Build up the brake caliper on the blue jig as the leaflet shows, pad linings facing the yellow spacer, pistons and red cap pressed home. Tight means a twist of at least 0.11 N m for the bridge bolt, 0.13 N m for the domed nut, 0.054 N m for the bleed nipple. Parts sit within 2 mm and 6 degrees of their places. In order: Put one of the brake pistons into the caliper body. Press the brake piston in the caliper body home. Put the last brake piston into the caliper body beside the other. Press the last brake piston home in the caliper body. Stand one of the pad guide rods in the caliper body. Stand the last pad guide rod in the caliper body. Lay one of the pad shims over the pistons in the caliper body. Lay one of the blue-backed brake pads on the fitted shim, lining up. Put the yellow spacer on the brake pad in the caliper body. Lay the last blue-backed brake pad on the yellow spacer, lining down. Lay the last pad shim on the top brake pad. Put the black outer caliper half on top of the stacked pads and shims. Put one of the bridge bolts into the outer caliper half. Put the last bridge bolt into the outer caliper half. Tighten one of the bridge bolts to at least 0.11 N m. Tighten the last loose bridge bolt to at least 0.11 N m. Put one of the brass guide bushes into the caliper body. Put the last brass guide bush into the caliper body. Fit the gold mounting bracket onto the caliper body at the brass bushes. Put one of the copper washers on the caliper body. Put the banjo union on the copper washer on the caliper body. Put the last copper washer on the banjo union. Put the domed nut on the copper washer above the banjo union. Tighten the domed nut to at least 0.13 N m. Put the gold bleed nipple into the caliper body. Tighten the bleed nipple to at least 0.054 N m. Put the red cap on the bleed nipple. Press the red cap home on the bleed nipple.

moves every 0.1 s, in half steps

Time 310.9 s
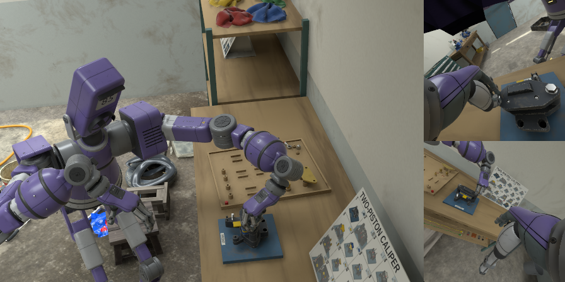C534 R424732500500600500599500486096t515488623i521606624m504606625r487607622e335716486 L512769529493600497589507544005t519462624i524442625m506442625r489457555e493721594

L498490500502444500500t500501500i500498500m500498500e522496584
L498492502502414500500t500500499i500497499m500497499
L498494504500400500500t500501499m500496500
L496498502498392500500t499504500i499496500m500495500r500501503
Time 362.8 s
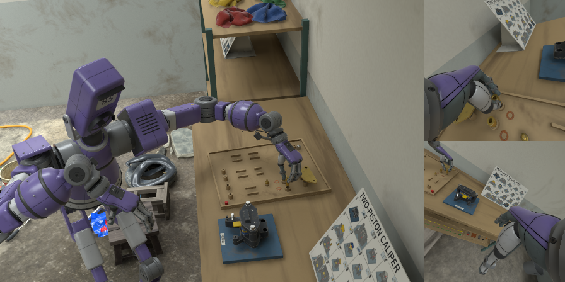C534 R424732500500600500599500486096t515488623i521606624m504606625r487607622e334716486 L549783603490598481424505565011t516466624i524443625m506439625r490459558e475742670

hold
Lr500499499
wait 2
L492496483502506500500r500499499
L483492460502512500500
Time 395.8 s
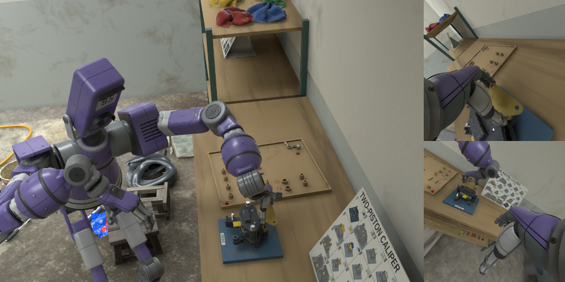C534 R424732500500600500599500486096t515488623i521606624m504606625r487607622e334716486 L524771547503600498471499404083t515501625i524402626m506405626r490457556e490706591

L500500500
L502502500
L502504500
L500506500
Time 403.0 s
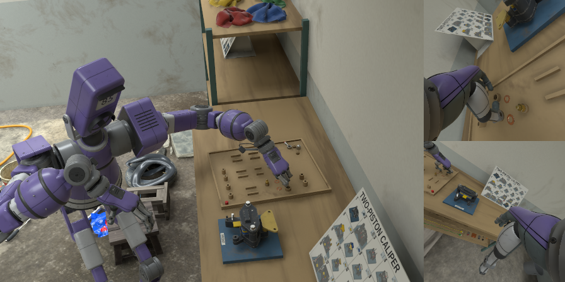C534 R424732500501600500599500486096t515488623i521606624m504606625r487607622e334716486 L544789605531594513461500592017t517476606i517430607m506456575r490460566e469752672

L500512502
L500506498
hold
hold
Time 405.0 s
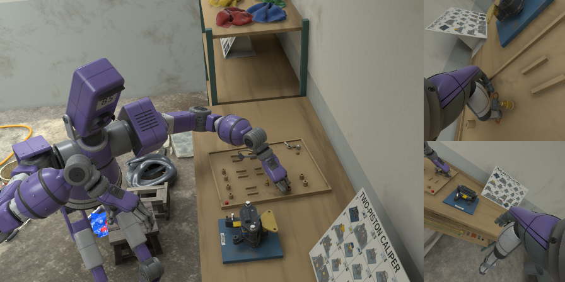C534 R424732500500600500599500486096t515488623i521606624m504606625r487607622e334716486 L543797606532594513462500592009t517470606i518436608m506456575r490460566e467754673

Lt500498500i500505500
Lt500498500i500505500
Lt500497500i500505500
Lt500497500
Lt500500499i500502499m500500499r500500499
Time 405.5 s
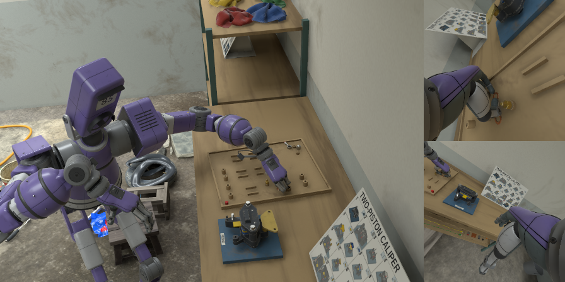C534 R424732500501600500599500486096t515488623i521606624m504606625r487607622e334716486 L543797606532594513462500592006t517468607i518439608m506457575r490460566e467754673

Lt501498498i501503498m500500497r500500497
hold
L500496502t501496498i501504499m500500497r500500497
L500488502m500500497r500500497
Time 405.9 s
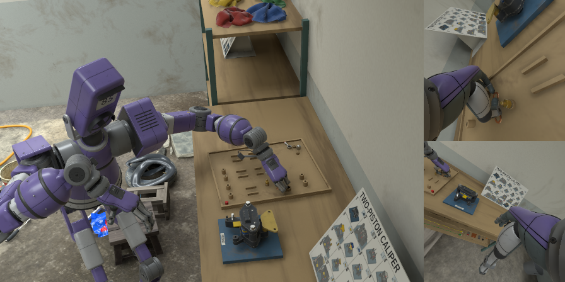C534 R424732500500600500599500486096t515488623i521606624m504606625r487607622e334716486 L543797606531594513462500592006t518468606i518439608m506456571r490460563e467754673

L500478500m500500497r500500497
L500472500t499498499i500503498m500500497r500500497
L500476500m500500497r500499498
L500486500i500504498m500500499
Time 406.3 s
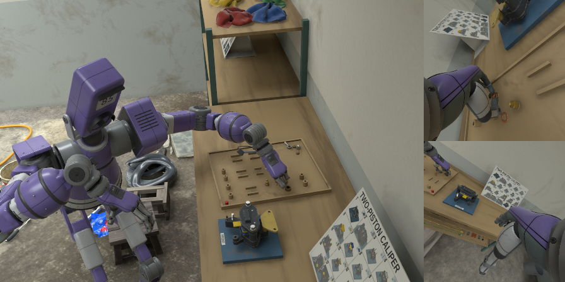C534 R424732500500600500599500486096t515488623i521606624m504606625r487607622e334716486 L543792606531594513462500592006t517468606i518439608m506456567r490459560e467754673

Lr500499500
hold
L500498500
hold
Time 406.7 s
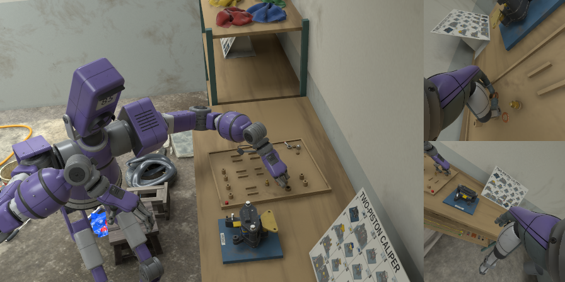C534 R424732500500600500599500486096t515488623i521606624m504606625r487607622e334716486 L543792606531594513462500592006t517468606i518439608m506456568r490459560e467753673

hold
hold
L500480498
L495456495500502500500
L484436482500510500500
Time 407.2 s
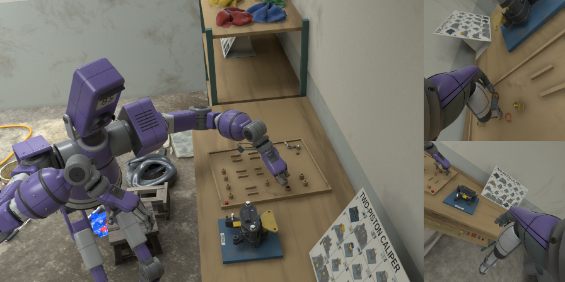C534 R424732500500600500599500486096t515488623i521606624m504606625r487607622e334716486 L542787606532594513462500593006t517468606i518439608m506456568r490459560e468753673

L470434465500518500500
L458446449500528500500e517476494
L449466440500534500500
L442476432500538500500
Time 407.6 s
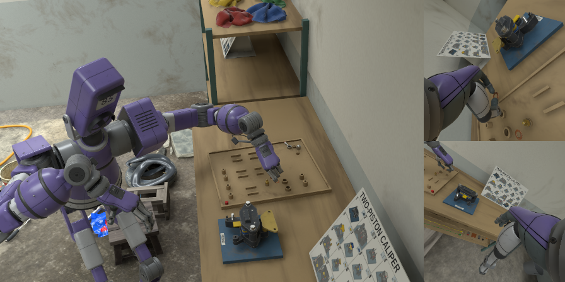C534 R424732500500600500599500486096t515488623i521606624m504606625r487607622e334716486 L535776596534594507479500598006t517468606i518439608m506456568r490459560e471749672

L437480429500540502500
L437480427500540502500
L439482427500540500500
L439482427498540500500
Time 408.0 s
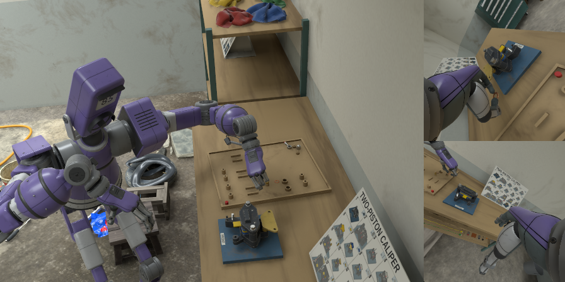C534 R424732500500600500599500486096t515488623i521606624m504606625r487607622e334716486 L522772580535594498508499600006t517468606i518439608m506456568r490459560e476744668

L437482427498542502500
L439480427498542502500i501505498m500500499
L439480429500540500500t500497499r500500499
L442482430500538500500i501505497m500499498r500499498
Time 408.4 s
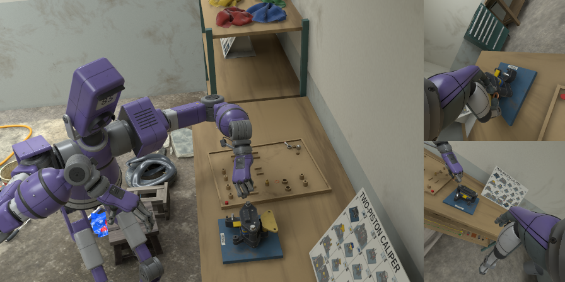C534 R424732500500600500599500486096t515488623i521606624m504606625r487607622e334716486 L509768565532594488536499593006t517468607i518439608m506456567r490459560e484735661

L444490434498536500500
L453514445498530502500
L463538456498524502500m500500499
L479548472500516500500
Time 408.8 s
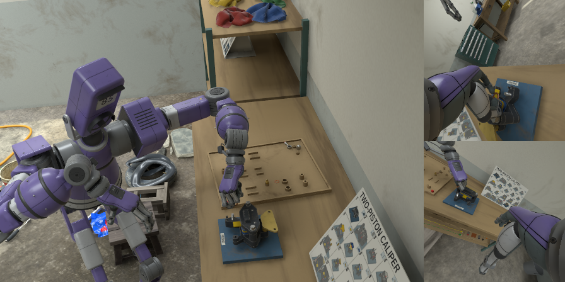C534 R424732500500600500599500486096t515488623i521606624m504606625r487607622e334716486 L499770553528594481556500583006t517469607i518440608m506455566r490458558e489724653

L491542489500508500500m500500499r500500499
L498528498i501504498
L500514500t500498498i500503499m500500501r500500501
L500506500m500500502r500501502
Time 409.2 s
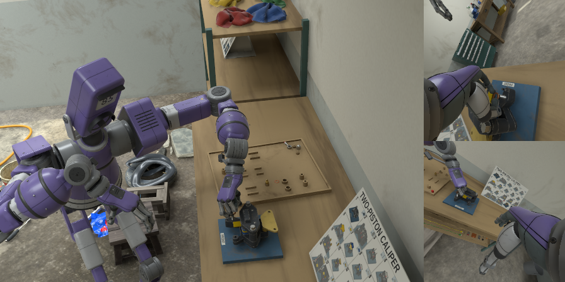C534 R424732500500600500599500486096t515488623i521606624m504606625r487607622e334716486 L497777551528594480559500581006t517469607i518440608m506456565r490458557e490723651

hold
Lm500500502r500501502
hold
hold
L500502500
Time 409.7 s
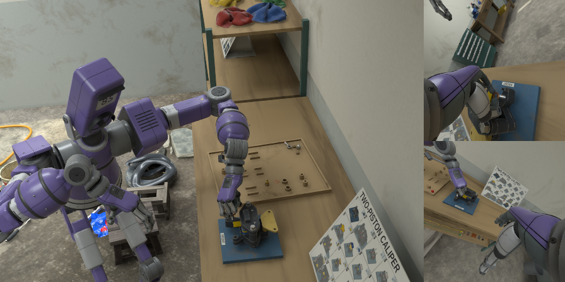C534 R424732500500600500599500486096t515488623i521606624m504606625r487607622e334716486 L497777551528594480559500581006t517468607i518439608m506456567r490459560e490723651

hold
L498504502
hold
L498504500
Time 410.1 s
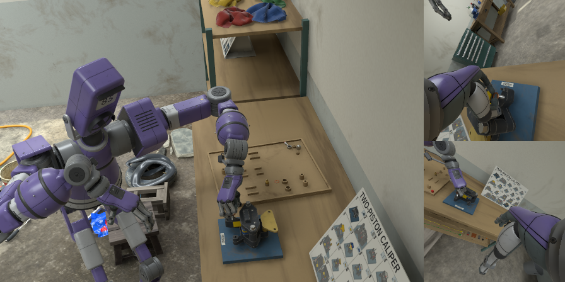C534 R424732500500600500599500486096t515488623i521606624m504606625r487607622e334716486 L497778551528594480559500581006t517468607i518439608m506456567r490459560e490723651

L500504500
L500506500
L500506500
hold
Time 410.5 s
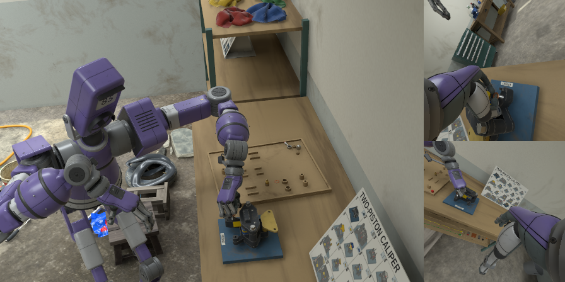C534 R424732500500600500599500486096t515488623i521606624m504606625r487607622e334716486 L497779551528594480559500581006t517468607i518439608m506456567r490459560e490723651

hold
hold
L500506500
L500514500
L500518500
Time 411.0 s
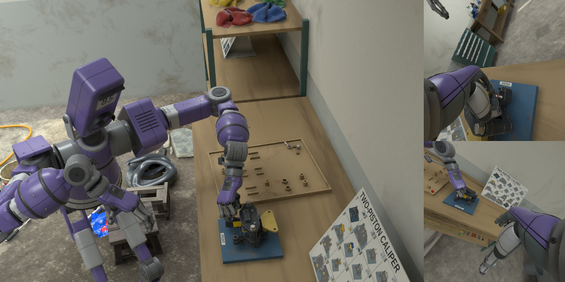C534 R424732500500600500599500486096t515488623i521606624m504606625r487607622e334716486 L497780551528594480559500581006t517468607i518439608m506456567r490459560e490723651

L500518500498500500500
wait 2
L500500500
hold
Lt500499499
Lt500499500i500501500
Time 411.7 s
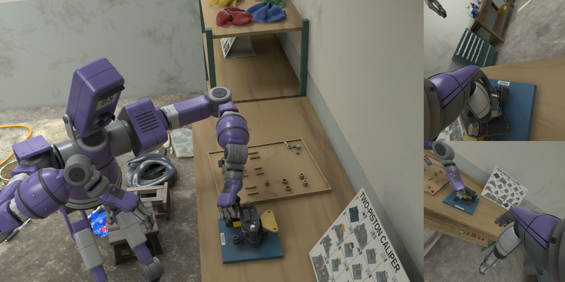C534 R424732500500600500599500486096t515488623i521606624m504606625r487607622e334716486 L497783551528594479559500581006t517468607i518439608m506456567r490459560e490724651

Lt500501500i500499500
Lt500502500i500498500
Lt500503500i500497500
L500492500t499506500i499493500m500501503r500501502
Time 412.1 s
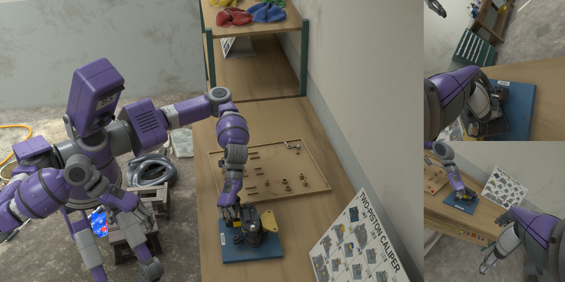C534 R424732500500600500599500486096t515488623i521606624m504606625r487607622e334716486 L497783551528594479559500581009t517470607i518438608m506456568r490459560e490724651

L500480500t499504500m500501505r500501504
L500458500t500503500r500501504
L500438500m500500504r500500503
L500436500r500500502
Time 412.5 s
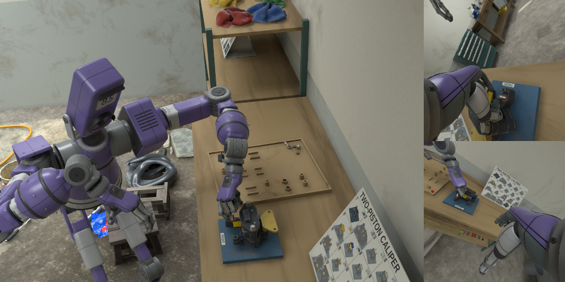C534 R424732500500600500599500486096t515488623i521606624m504606625r487607622e334716486 L497775551528594479559501581015t517474607i517432608m506457573r490460564e489723652

L500448500
L500472500r500500501
hold
L500498500
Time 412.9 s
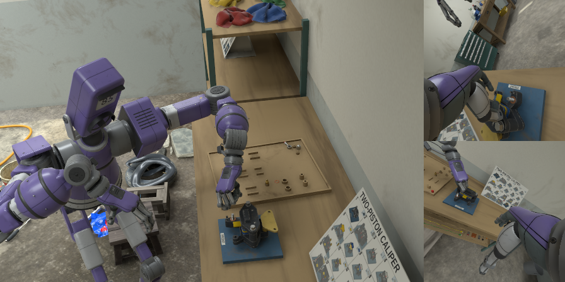C534 R424732500500600500599500486096t515488623i521606624m504606625r487607622e334716486 L497768551528594479559500581016t517475607i517432608m506457574r490460566e489722652

hold
B499500499
B491504495
B478510487
B464517479
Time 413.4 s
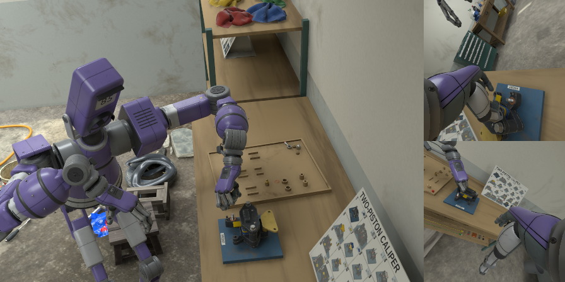C534 R422732501500600501599500484096t515488623i521606624m504606625r487607622e332716490 L496768552527594479560500580016t517475607i517432608m506457574r490460566e489722654

B455521475
B456521475
B463517479
B478510486
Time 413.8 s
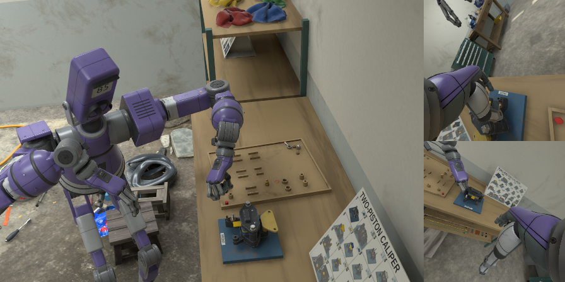C534 R411731519501600500597499477096t515488623i521606624m504606625r487607622e321716512 L488767564526594477566501575016t517475607i517432608m506457574r490460566e489722664

B492505495
B495507496
B491514492
B484523487
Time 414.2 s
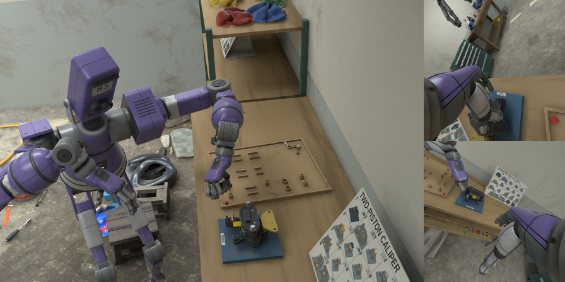C534 R410732521501600501597500475096t515488623i521606624m504606625r487607622e320716518 L488768565525594477567500574016t517475607i517432608m506457574r490460566e491722667

B478530484
B475533482
B476532481
B479529483
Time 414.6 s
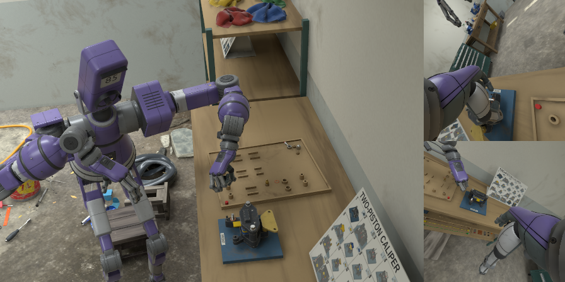C534 R412732535501600500596500471096t515488623i521606624m504606625r487607622e321716535 L492768575524594475571500571016t517475607i517432608m506457574r490460566e500722675

B483523487
B488516491
hold
hold
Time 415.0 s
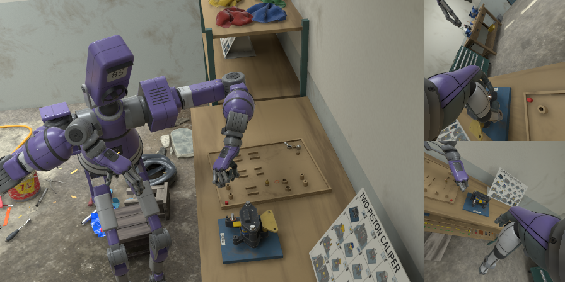C534 R413731542500600500595500468096t515488623i521606624m504606625r487607622e322716544 L494768580523594475573501569016t517475607i517432608m506457574r490460566e505722679

hold
hold
hold
hold
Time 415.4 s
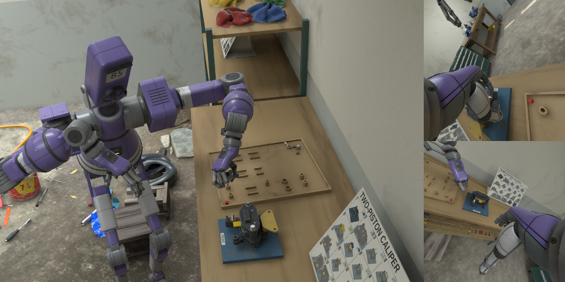C534 R413732541500600500595500468096t515488623i521606624m504606625r487607622e322716544 L494768579523594475573500569016t517475607i517432608m506457574r490460566e504722679

hold
hold
Li500500501
Lt501505507i499493509
Lt501518516i497479516
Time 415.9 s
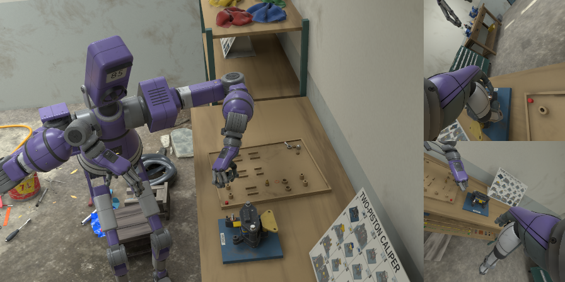C534 R413732541501600500595500468096t515488623i521606624m504606625r487607622e322716544 L494768579523594475573500569017t517475608i517430611m506457574r490460566e504722679

Lt499530517i498472515
Lt499532509i500472506
Lt498520501i501483499
Lt498510498i501492498
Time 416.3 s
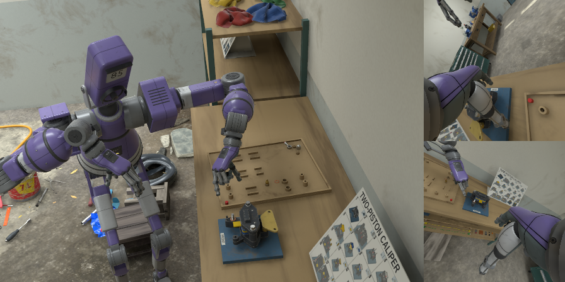C534 R413732541501600500595500468096t515488623i521606624m504606625r487607622e322716544 L494768579523594475573500569067t517509624i515397624m506457574r490460566e504722679

hold
hold
hold
L512504517t500491501i500511502
L526508537500498500500t500485501i500517502
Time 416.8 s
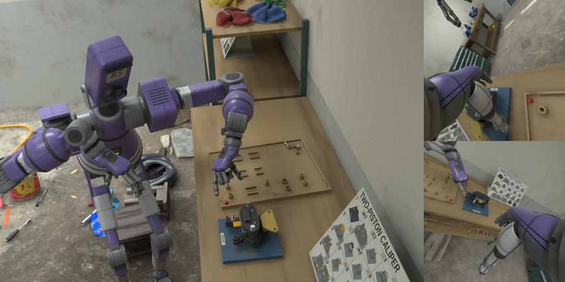C534 R413732541501600500595500468096t515488623i521606624m504606625r487607622e322716544 L495768580523594475573500569069t515511623i515396624m506457574r490460566e504724680

L546512563500496500500t500484501i500517501
L558516580498496498500t500487500i500513500
L563518589500496498500t500487500i500512500
L565518591500494498500t500486500i500513500
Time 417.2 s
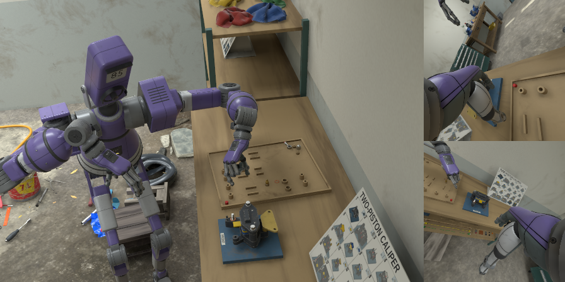C534 R413732541501600500595500468096t515488623i521606624m504606625r487607622e322716544 L505771595525593474571501571041t515492624i515416625m506457574r490460566e498741692

L567520591500494500500t500487500i500512500e459562545
L567520591500494500500t500490500i500511500e460546541
L567520593502494498500t500491500i500504500
L567518593t500497500i500504500
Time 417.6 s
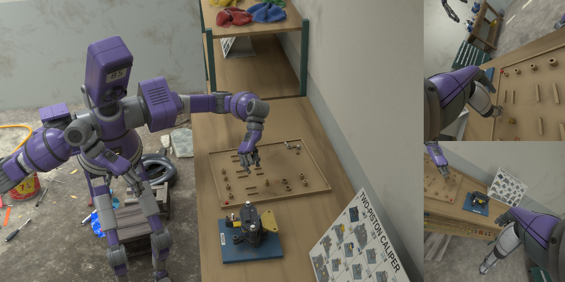C534 R413732541501600500595499468096t515488623i521606624m504606625r487607622e322716544 L519775614526593474568501574021t515479624i515430625m506457574r490460566e490753701

L565518591502496498500i500504499
L567518593500494498500t500501500i500502500
L567518591500494498500t500499500
L567518591502494498500t500494499i500504499m500500498r500500498
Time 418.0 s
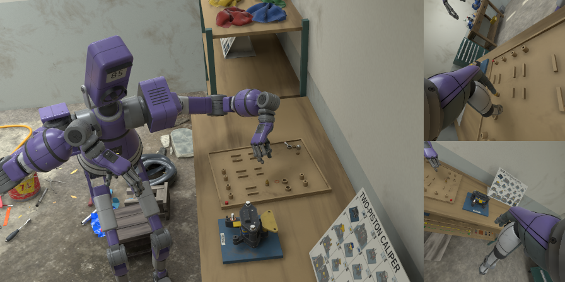C534 R413732541501600500595500468096t515488623i521606624m504606625r487607622e322716544 L532778633528593475565501576019t515477624i515431625m506457574r490460566e485757704

L567520593502494500500t500499500i499500500m500500501r500500501
L567520591502494500500t500496499i500504499m500500499r500500499e504486504
L567518591500496498500t500501501i500498501m500500501r500500501e508478503
L567516591500496498500t500497500i500502500
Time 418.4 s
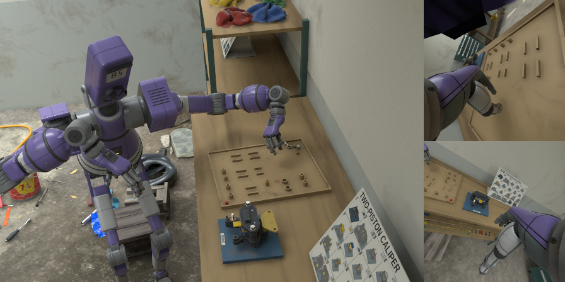C534 R413732541501600500595499468096t515488623i521606624m504606625r487607622e322716544 L546783652528593475563502578014t515474624i515434625m506457573r490460565e485755705

L564516587502494498500t500494499i500505499m500500497r500500497
L562516581502494498500t500501500i500499500m500500501r500500501
L550512567r500500501
L533506542502498498500
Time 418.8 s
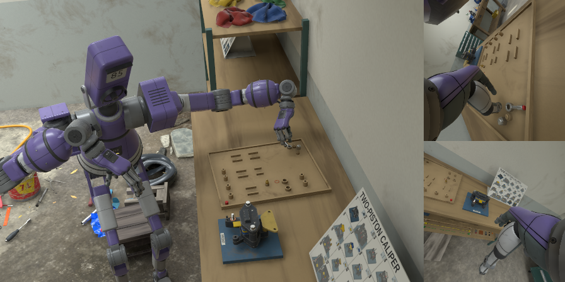C534 R413732541501600500595500468096t515488623i521606624m504606625r487607622e322716544 L558786669529592475560502580013t515473624i515433625m507457574r490460566e490750702

L519502524
L512502513502498498500
hold
hold
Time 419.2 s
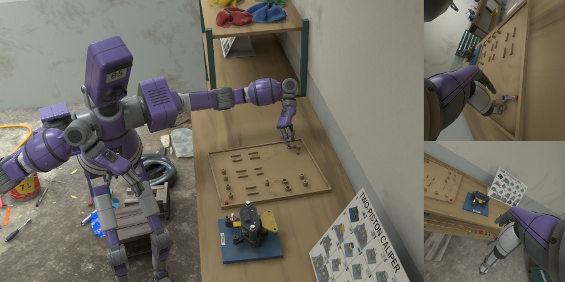C534 R413732541501600500595500468096t515488623i521606624m504606625r487607622e322716544 L560787672531592476560501580015t515475624i516432625m506457574r490460566e492747700

L502498500
hold
hold
hold
L496506498498492500500
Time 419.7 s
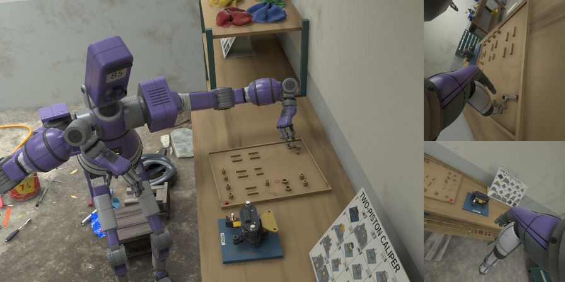C534 R413732541501600500595500468096t515488623i521606624m504606625r487607622e322716544 L561786672531592477560501580015t515475624i516432625m506457574r490460566e492747700

L494512499496484498500
L492520501494482499500
L494524499496486500500
L498526498498492500500
